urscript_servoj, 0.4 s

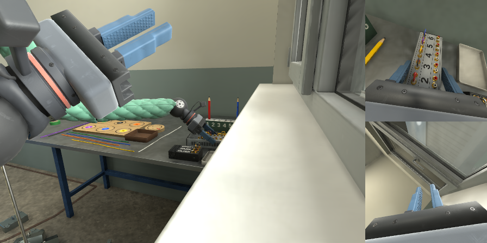R joints -7 12 -40 127 -69 7 -61, 500 138 410, 57 70 42, 76 -25 -60, 21. L joints -23 24 37 93 66 -47 134, 481 765 38, 77 1 -64, 1 -100 0, 75. Torso joints 920. Camera 614 -126 367, -28 92 -27, 96 28 -4
servoj([-0.1236, 0.2113, -0.6947, 2.2143, -1.2064, 0.1275, -1.0588]) # right
rq_move(205) # right
servoj([-0.3983, 0.4121, 0.6444, 1.6182, 1.1439, -0.8137, 2.3391]) # left
rq_move(81) # left
set_torso([0.920])

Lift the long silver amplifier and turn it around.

servoj([-0.0881, 0.2327, -0.7766, 2.2162, -1.1842, -0.2239, -1.0544]) # right
servoj([-0.3981, 0.4120, 0.6441, 1.6196, 1.1417, -0.8152, 2.3420]) # left
rq_move(105) # left
